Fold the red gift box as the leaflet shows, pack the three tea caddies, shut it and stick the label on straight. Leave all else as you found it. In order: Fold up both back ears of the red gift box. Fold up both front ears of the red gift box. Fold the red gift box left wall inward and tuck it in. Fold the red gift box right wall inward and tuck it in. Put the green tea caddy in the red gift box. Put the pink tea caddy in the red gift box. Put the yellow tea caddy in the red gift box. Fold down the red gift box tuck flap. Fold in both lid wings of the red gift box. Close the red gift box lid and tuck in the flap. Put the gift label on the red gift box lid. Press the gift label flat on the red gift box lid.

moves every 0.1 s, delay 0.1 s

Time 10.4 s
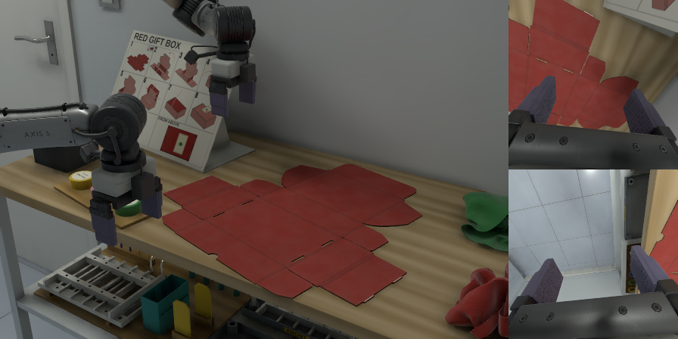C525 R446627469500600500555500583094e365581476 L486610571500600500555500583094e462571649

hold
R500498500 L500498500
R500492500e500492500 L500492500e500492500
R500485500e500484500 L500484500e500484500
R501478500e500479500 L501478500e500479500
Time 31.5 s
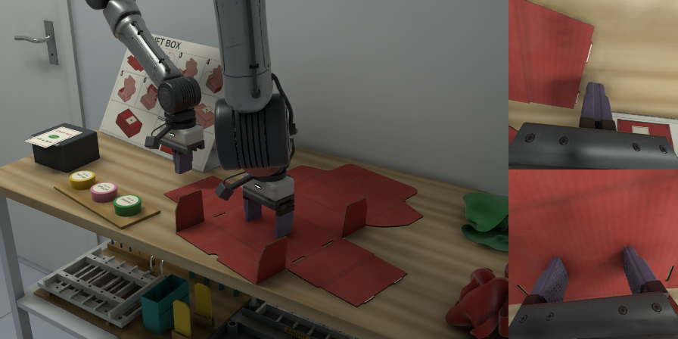C525 R504656521500600500433500574077e497576446 L457649573500600500426500568000e413551619

R500505499
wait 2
R500507499 L501512499
R500508499 L502522499500501500500
L502519499
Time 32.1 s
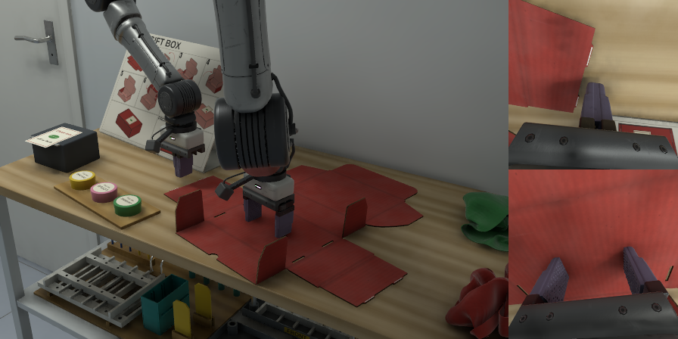C525 R504656521500600500433500574077e496576446 L457652572500600500427500568000e413552618

L501509500
L503503496
L506500494499500501500
L506499495495500505500
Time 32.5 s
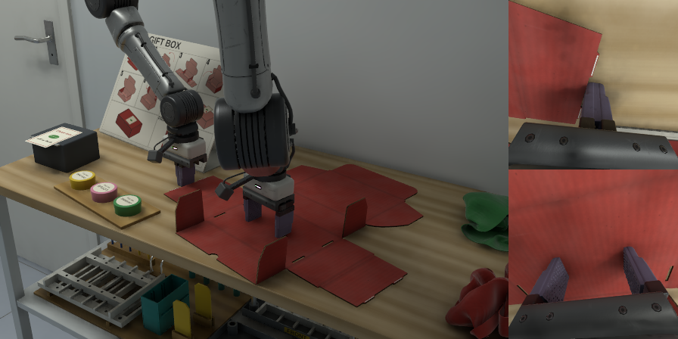C525 R504656521500600500433500574077e496576447 L458656571500600500427500568000e415555615

L505498495490500508500
L505497495487499509500
L504497495487499510500
L504496495487499510500
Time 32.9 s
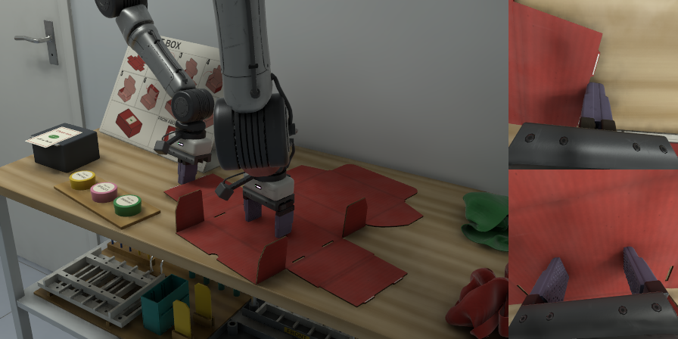C525 R504656521500600500433500574076e497576446 L458655571486598487427499569000e420555618

L504496495487500508500
L505496496488503501500
L506495495488506494500
L506495496488506489500
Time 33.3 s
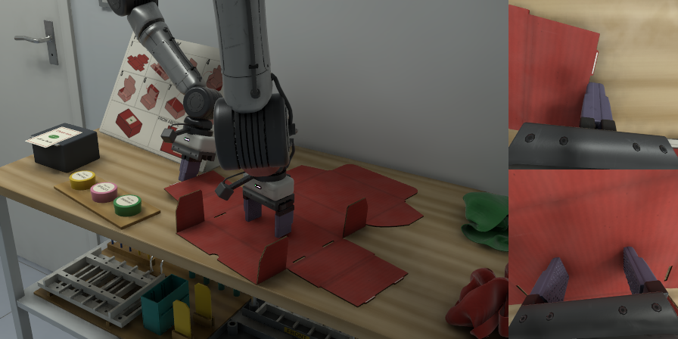C525 R504656521500600500433500574076e497576446 L459654570478593470431507572000e426554624

L505496496487505486500e500489513
L505496497486503485500
L504495497486502486500
L503495496486501487500
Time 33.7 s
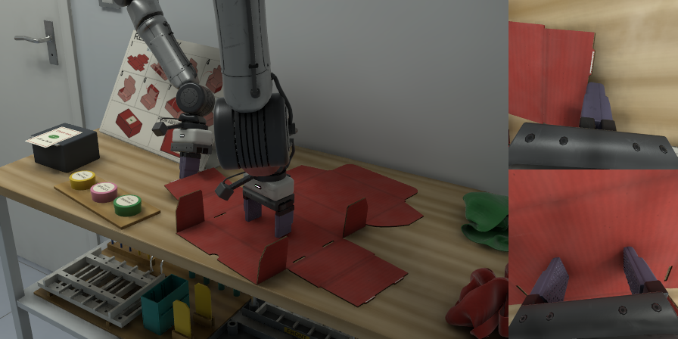C525 R504656521500600500433500574076e497576447 L459652569494588453440534572000e426549629

L504493496486500487500
L508482493491497488500
L512469489497493489500
L514464485501491488500e464488493
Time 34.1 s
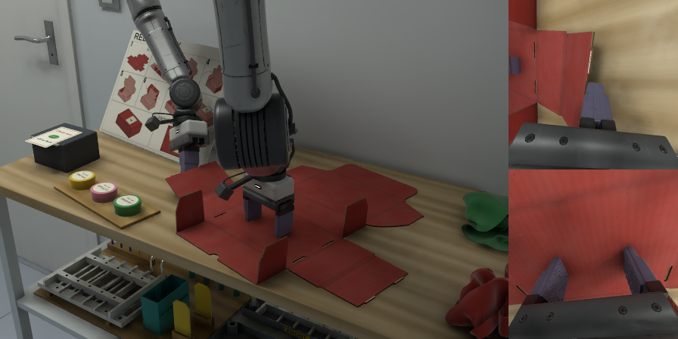C525 R504656521500600500433500574077e496576447 L462645567511581442444553564000e423544633

L515466483505490486500
L518467479507490487500
L522467477508490489500e449504450
L527470473507492493500e463511447
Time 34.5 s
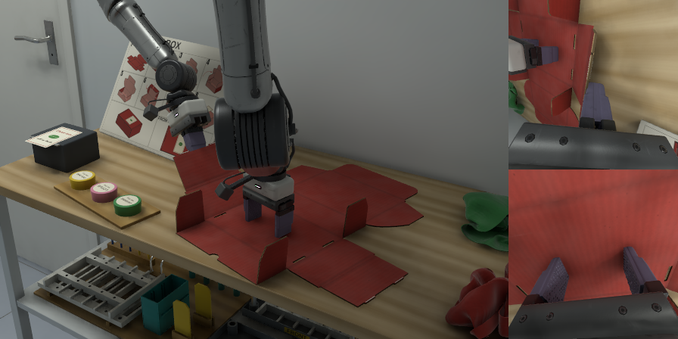C525 R504656521500600500433500574077e496576447 L470630558533581452446558561000e402543619

L529475470504495496500e483518454
L530485471502498497500
L522495474501500499500
L493501481503505500500
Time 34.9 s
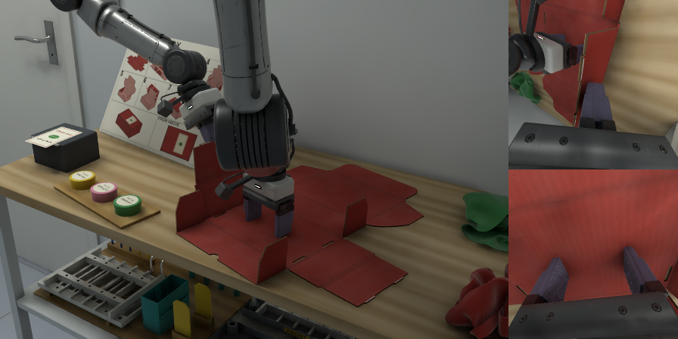C525 R504656521500600500433500574077e496576447 L480624547538582457445557561000e398549605

L465504486505511500500
L455505488508519500500
L463505487511525499500
L469506484512528499500
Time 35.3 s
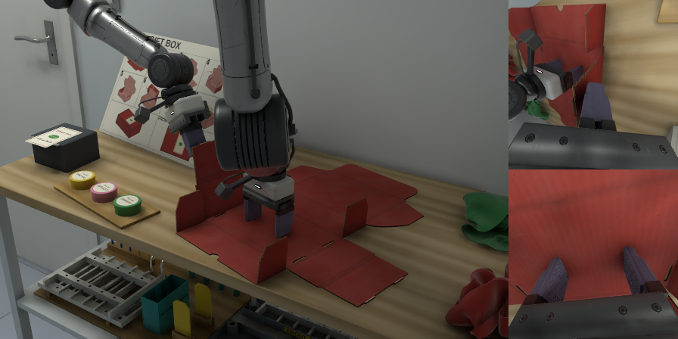C525 R504656521500600500433500574077e496576447 L465626540528587459464549579000e395548603

L473508480513529500500
L478510476513529500500
L481511474513529500500
L482511474513528500500
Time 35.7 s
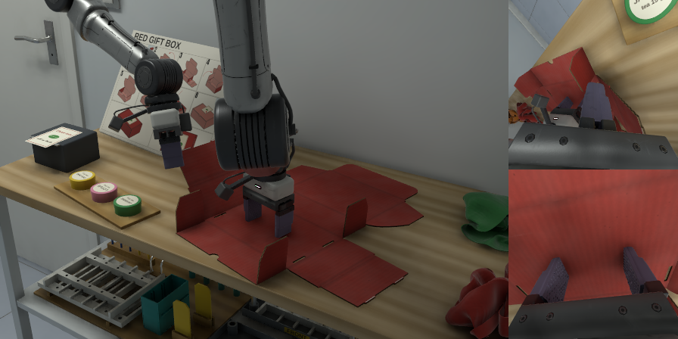C525 R504656521500600500433500574077e496576447 L455630530513594468504532595000e398552599

L483511474512528500500
L485512474512528500500
L487514475513528500500
L494518478513528500500e524521476
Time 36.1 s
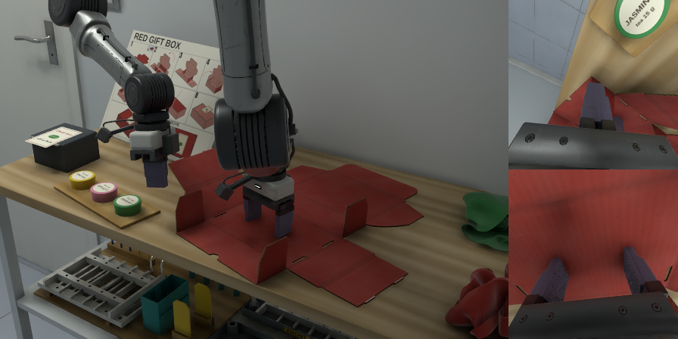C525 R504656521500600500433500574077e496576447 L448635519503598483544514589000e403560589

L503523482512528500500
L514530486511524500500
L519532489508518500500
L514520495505510500500
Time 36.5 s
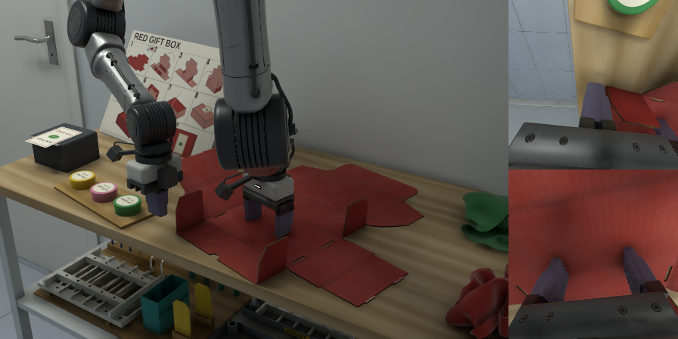C525 R504656521500600500433500574077e496576447 L453647512500600499572501569000e417569579

L504506500
hold
hold
hold
hold
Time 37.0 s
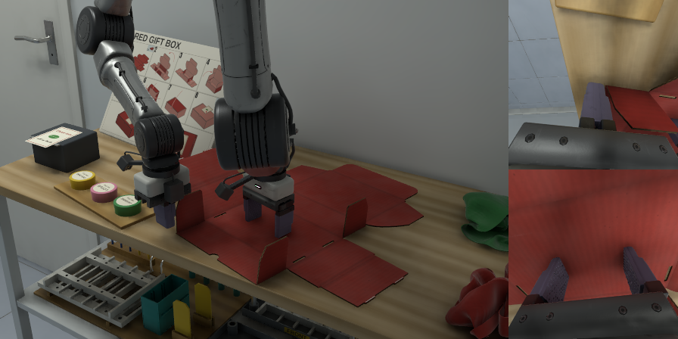C525 R504656521500600500433500574077e496576447 L454649512500600500574500567000e418570578

hold
L499500500
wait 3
L507500506
L513499512
L515492514
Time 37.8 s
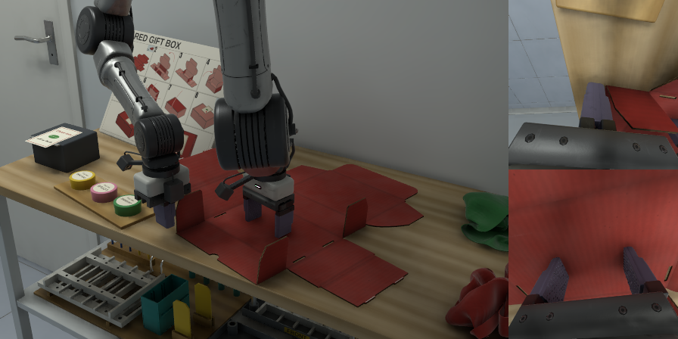C525 R504656521500600500433500574077e496576447 L454649512500600500574500567000e419570578

L512485512
L513483513500500500500
L515484515
L517486516
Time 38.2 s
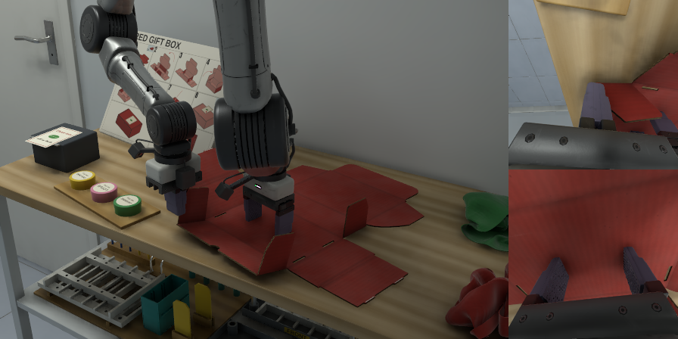C525 R504656521500600500433500574077e497576447 L459643517499600499574501567000e420569583

L518487517
L519490517
L519493518
L519497518
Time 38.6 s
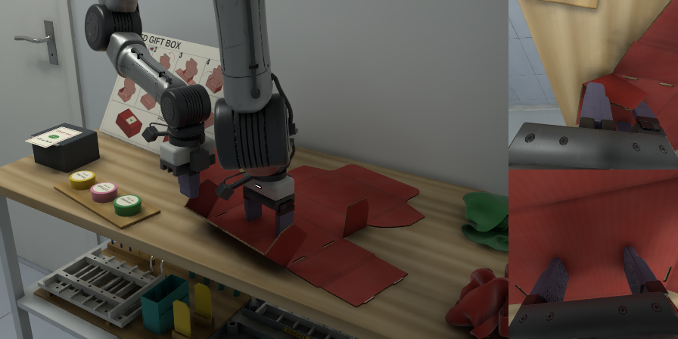C525 R504656521500600500433500574077e496576447 L467637523499600499574501567000e422569589

L519500518
L518503517
L516506516
L512508513
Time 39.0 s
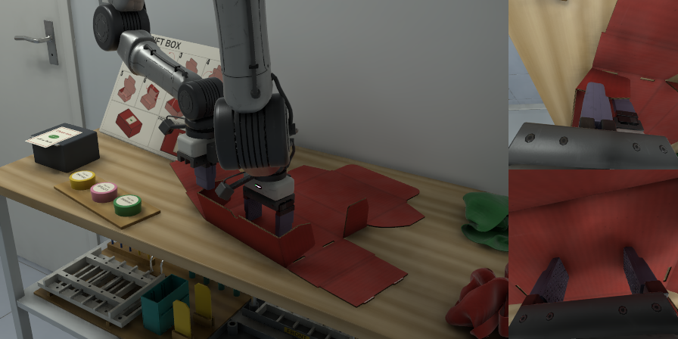C525 R504656521500600500433500574077e496576447 L474637529500600499574501567000e426570592

L511506512
L517495518
L528485528e516498521
L535486534
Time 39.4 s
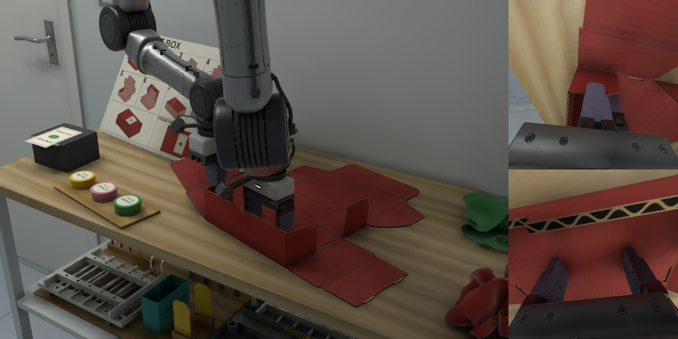C525 R504656521500600500433500574077e497576447 L479637534500600499574501567000e428570595

L537494535
L539500537
L539500537
L539500537
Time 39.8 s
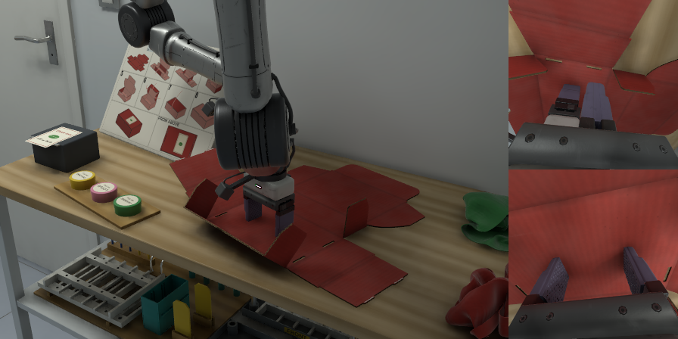C525 R504656521500600500433500574077e496576447 L498634551500600500574500567000e441568606

L538501536
L536507534
L531516530
L517532517
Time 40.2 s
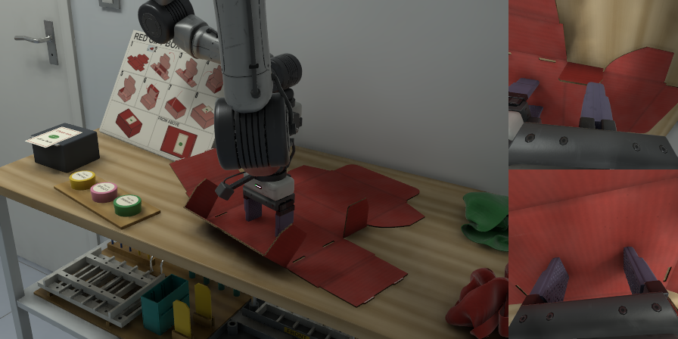C525 R504656521500600500433500574077e496576447 L514636566500600500574500567000e451567610

L503543503
L493531494
L491509492
L489493491
